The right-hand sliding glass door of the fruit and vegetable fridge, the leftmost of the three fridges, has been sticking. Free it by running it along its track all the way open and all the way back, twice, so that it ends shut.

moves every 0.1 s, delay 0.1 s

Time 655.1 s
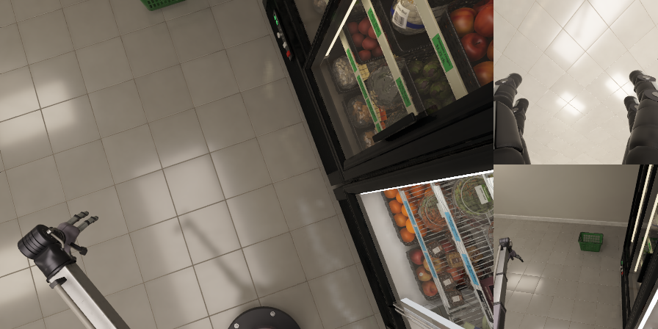C582 R366816230500600500457500410126t518426647i518574647m482574647r482426647e383754211

hold
R510500502502504499500
R525500505505511496500
R536499507508516495500
R538498508508517495500
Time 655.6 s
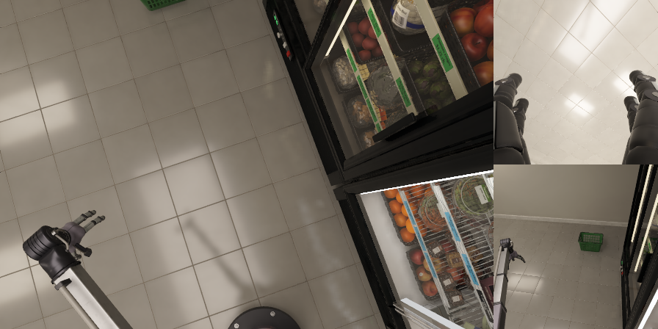C582 R375816232505600506445508417126t518426647i518574647m482574647r482426647e388754209

R540498509508516494500
R540497510509516494500
R540496509509516495500
R540495508509516495500
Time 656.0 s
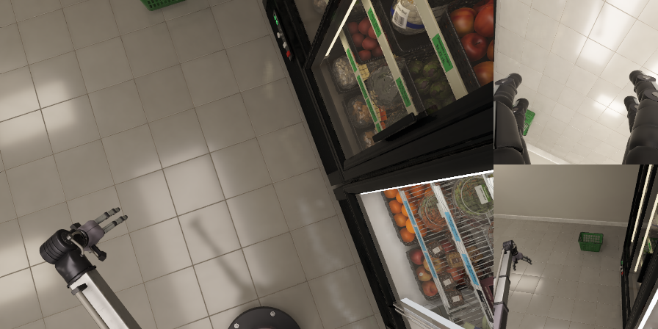C582 R392814236515598516428522434126t518426647i518574647m482574647r482426647e399754207

R542494509510517495500
R542494510510517495500
R541493510510516495500
R543492510510516495500
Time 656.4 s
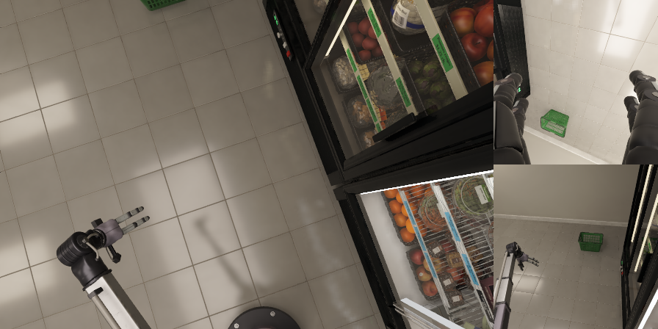C582 R410812240526593525416535458126t518426647i518574647m482574647r482426647e409754205

R544491510511515495500
R544490510511515495500
R543490509511515496500
R546489510511515496500
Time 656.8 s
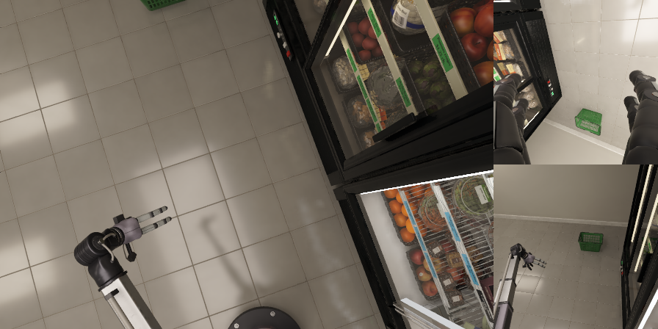C582 R429808245539587532412545484126t518426647i518574647m482574647r482426647e420754205

R547488511511515495500
R547487511512515495500
R548486511513515495500
R548486511512514495500
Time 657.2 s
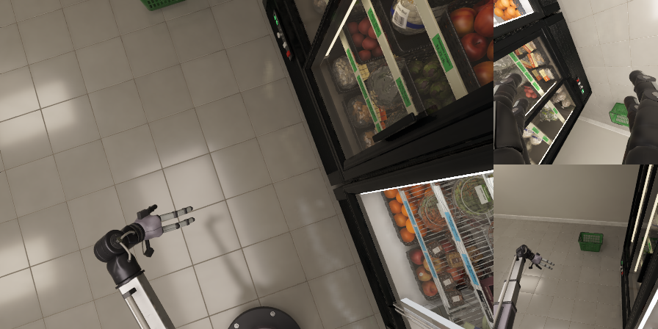C582 R447803249550579536414550508126t518426647i518574647m482574647r482426647e428754206

R550485512512514495500
R552484513513514495500
R551483512513513495500
R552483512513512495500
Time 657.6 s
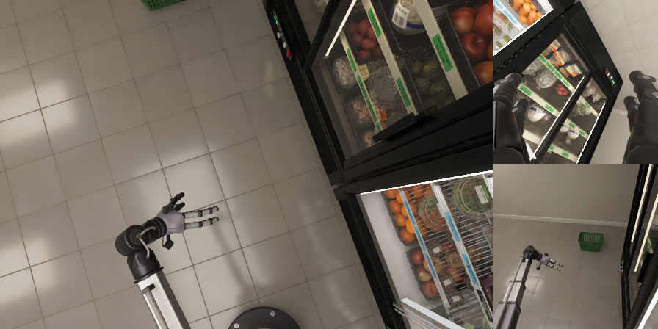C582 R472796255564567538423552538126t518426647i518574647m482574647r482426647e444754210

R552483512513512495500
R551482512513511495500
R550482512513510495500
R550482512513510495500
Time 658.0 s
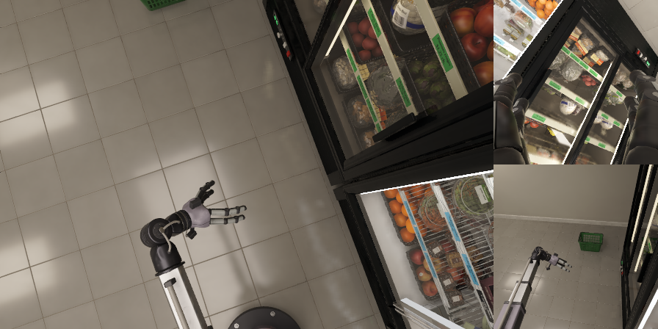C582 R494788260574555538435547559126t518426647i518574647m482574647r482426647e458754214

R551482513513510495500
R551482513512509495500
R552481512512509494500
R551481512512508494500
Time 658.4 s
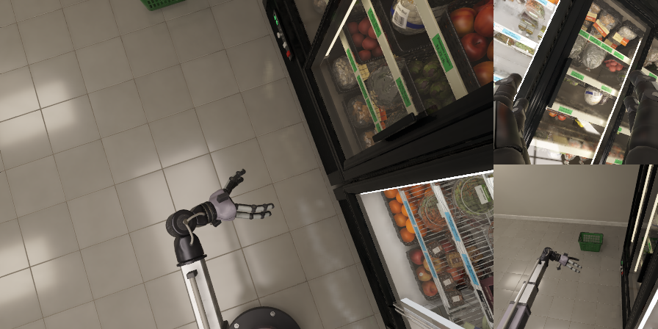C582 R517780266583542536447539575126t518426647i518574647m482574647r482426647e472754220

R551482512512507495500
R552482512512507495500
R551482512512506495500
R551482513512506494500
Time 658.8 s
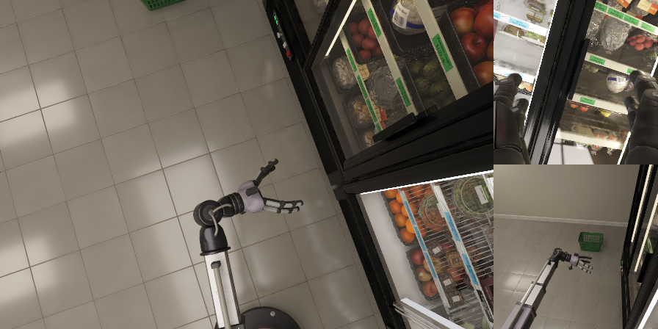C582 R539773271589530534458528586126t518426647i518574647m482574647r482426647e488754226

R551482513511506494500
R553482513511505494500
R552483512511505494500
R552483512510505494500
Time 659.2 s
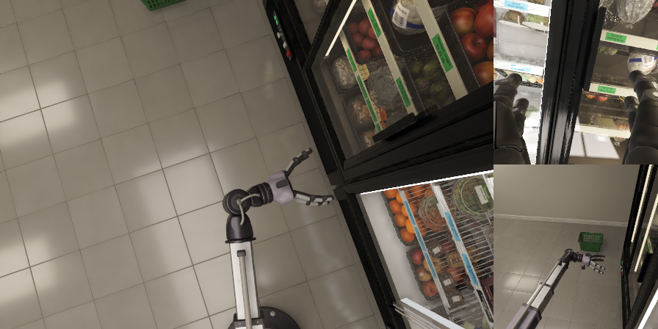C582 R561765276594517530467517593126t518426647i518574647m482574647r482426647e505754233

R553483513510504494500
R553483513510503494500
R552483512510503494500
R552484512510503494500
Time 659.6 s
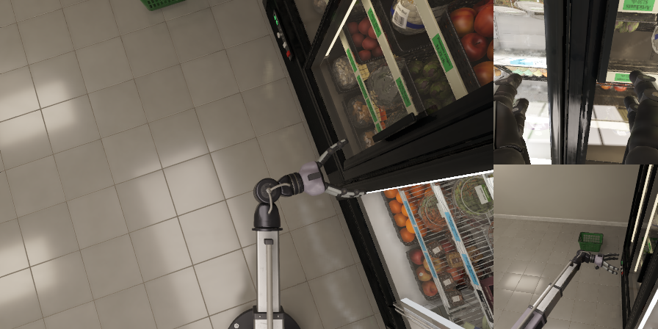C582 R583758282596505526473505596126t518426647i518574647m482574647r482426647e524754241

R538488510507502496500
R518494504
hold
hold
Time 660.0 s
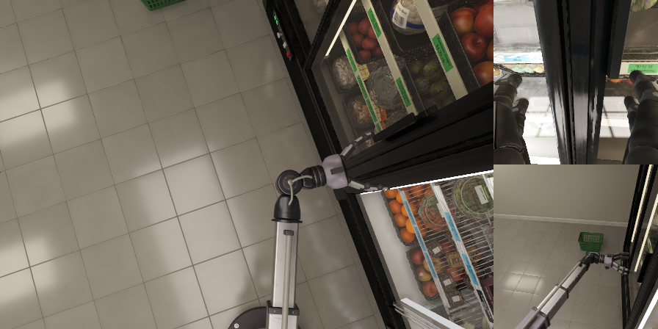C582 R593754284597500525475500597126t518426647i518574647m482574647r482426647e532754244

R502500500500500500500
R513500501
R524500501
R530500501
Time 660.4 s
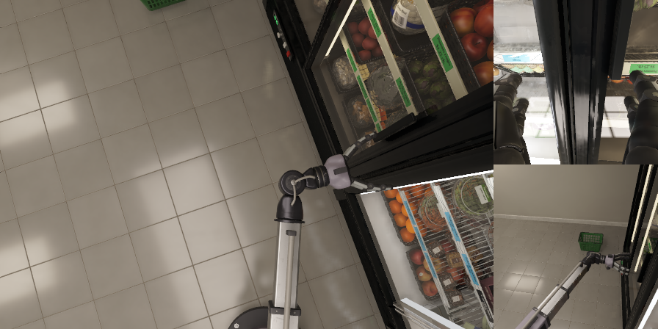C582 R599754285597500525475500597126t518426647i518574647m482574647r482426647e537754244

R532500502
R539500505500501500500
R546500509500502500500
R543500511500502500500
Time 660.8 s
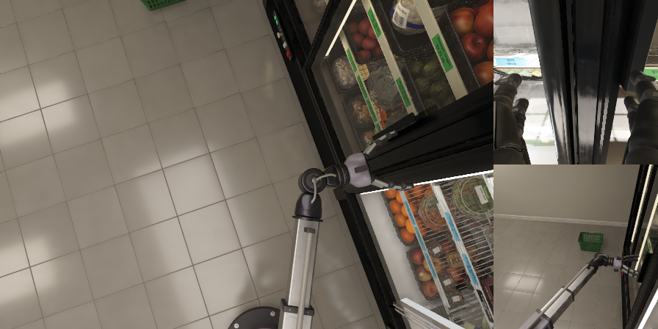C582 R615754287597500523477500597126t518426647i518574647m482574647r482426647e551754248

R533500511500502500500
R521500509
R514500506
hold
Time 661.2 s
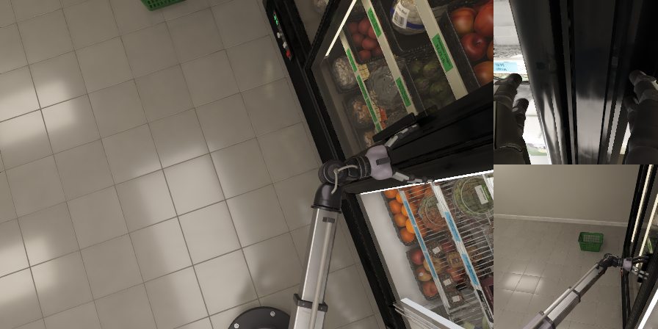C582 R626754291598500522478500598126t518426647i518574647m482574647r482426647e560754253

R501500500
hold
hold
R497500505500501500500
R493500510
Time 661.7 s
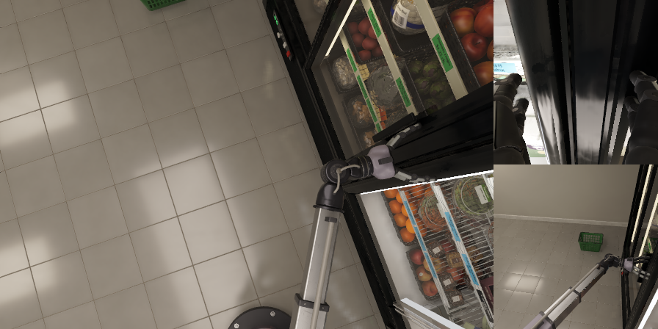C582 R626754291598500522478500598126t518426647i518574647m482574647r482426647e560754253

R492500514
R493500515
R493500520
R492501525500499500500i500509497m500509497
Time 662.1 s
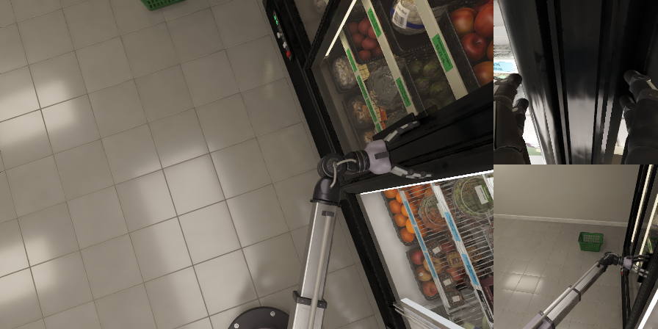C582 R623754294598500521479500598122t518426647i518564650m482564650r482426647e558754258

R493502532500496500500i500516494m500516494
R494502536501494500500i500523492m500523492
R494502540501492500500i500529490m500529490
R494502541501492500500i500531488m500532488
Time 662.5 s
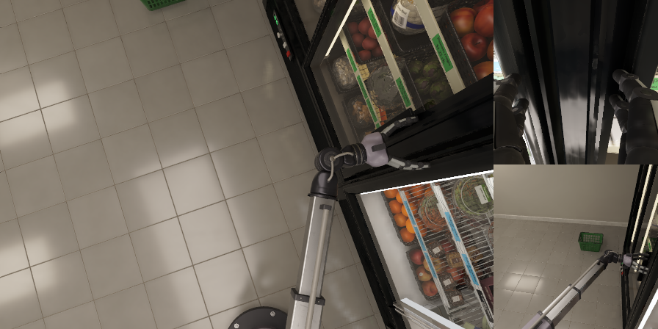C582 R621754303597500526474501597115t518426647i518557652m482557652r482426647e557754263

R494502540501492500500i500531486m500531486
R494502539500491500500i500529486m500529486
R494502541500488500500i500527486m500527486
R493502542500487500500i500525487m500526487
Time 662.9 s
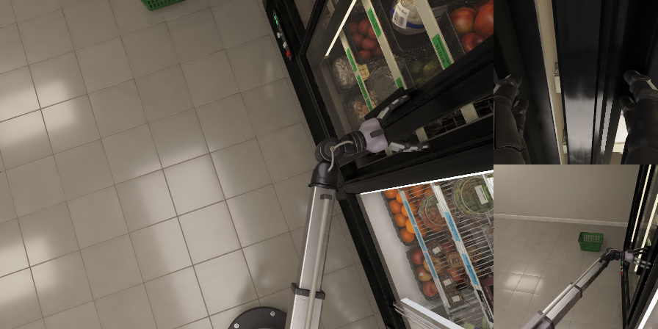C582 R620754315593500537463500593126t518426647i518570648m482570648r482426647e558754269

R492502544500486500500i500524487m500525487
R490502546500486500500i500524487m500524487
R484502547500483500500
R479502547500481500500
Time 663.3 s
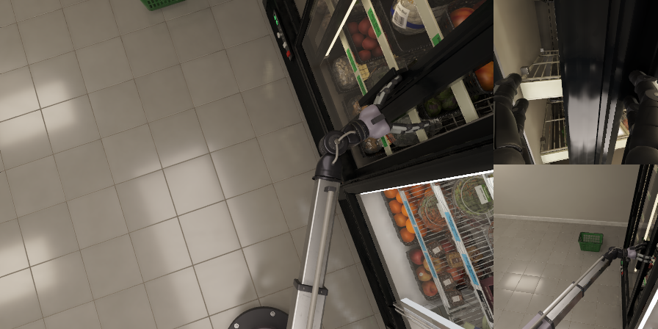C582 R618754330585500552448500585126t518426647i518574646m482573647r482426647e561754274

R473501546500479500500m500523486
R470501545500479500500
R470502544500479500500
R478501538500480500500i500497502m500497502
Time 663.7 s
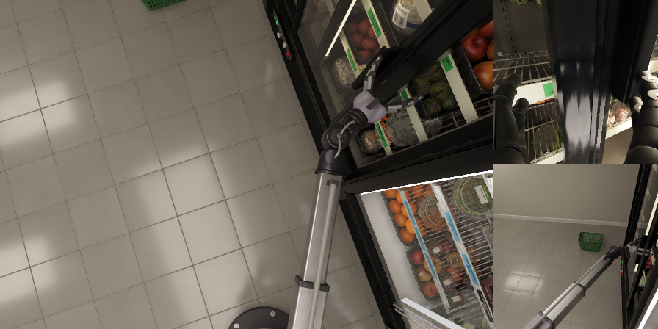C582 R607754348568500574426500568126t518426647i518591638m482591637r482426647e561754279

R482499533500480500500i500483509m500484510
R479501539500479500500t500509504i500482510m500482510r500509504
R477503547499477499500t499520510i500488506m500488507r500520510
R477503550499474498500t499529514m500494503r500529514
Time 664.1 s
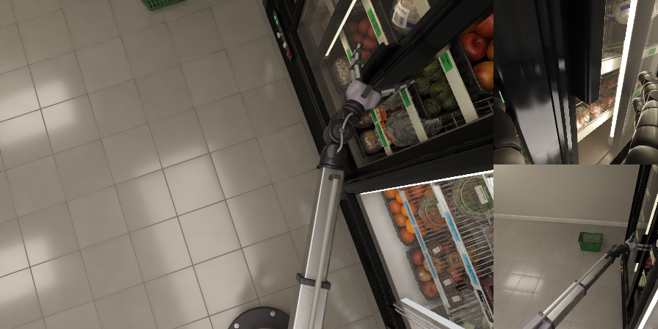C582 R600754359551500586414498551126t519405635i518578645m482578645r482405635e564754283

R478502551500473498500t499533515r500533515
R480502549500472499500t498534513r500534514
R480502546500473499500t498532511r500532512
R478502542500474499500r500528509
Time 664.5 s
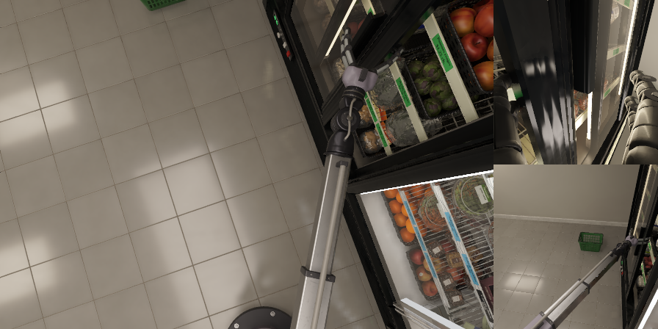C582 R592754375525500597403499525126t519423645i518574647m482574647r482423645e573754293

R475501537500476499500r500524507
R472501532500479499500t499517505
R471501528500485500500t499515504r500519505
R473501524500490500500t500513504
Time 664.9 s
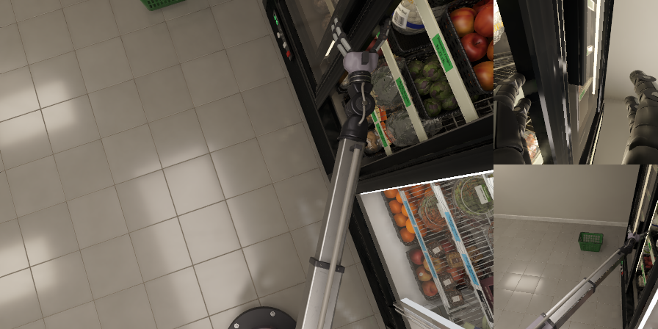C582 R585754387500500600400500500126t517432648i518574647m482574647r482431649e578754303

R483501515t500508502r500513503
Rt501502501r500507502
Rt500501500r500505501
Rt501498500r500503501
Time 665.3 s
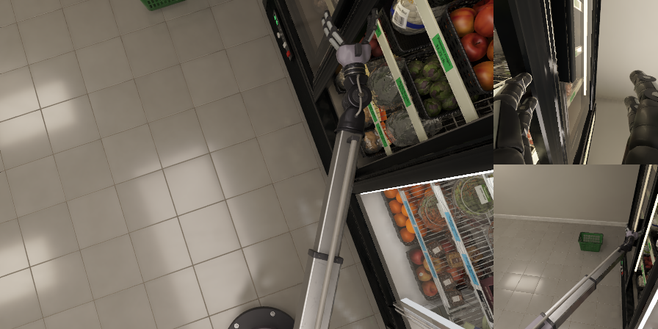C582 R580754390497500600400499497122t518436650i518574647m482574647r482436650e576754305

R495501506t500498499r500502501
R489501500500496499500t501497499r500501501
R483501496t500497499r500501500
R479500501t500498499r500502500
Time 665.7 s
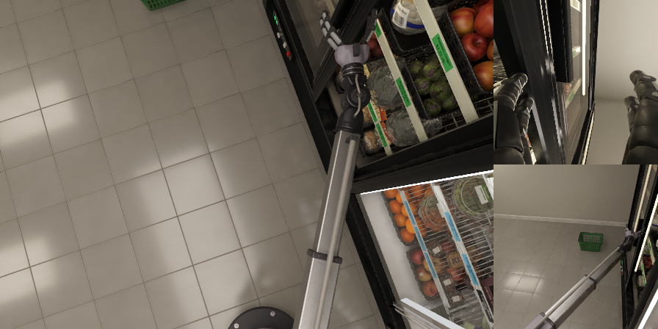C582 R577754390495500600400500495126t518430648i518574647m482574647r482431649e574754304

R482500509t500497499r500498499
R490501514t500497499r500493498
R498500514500501500500t500497499r500493498
R507500508500503500500
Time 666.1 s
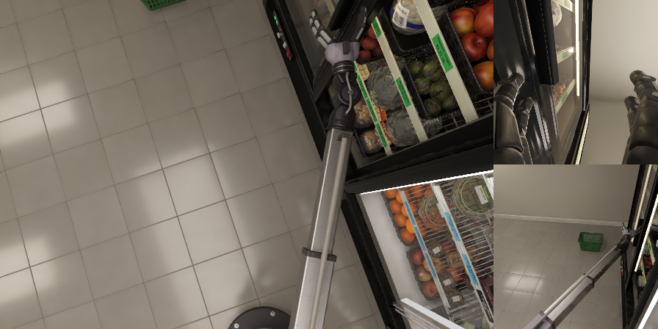C582 R571755394494500600400500494126t518427647i518574647m482574647r482429648e570754308

R514500502500505500500r500498499
R521500499500508500500
R525500498500510500500
R523500496500508500500t500492497r500492497
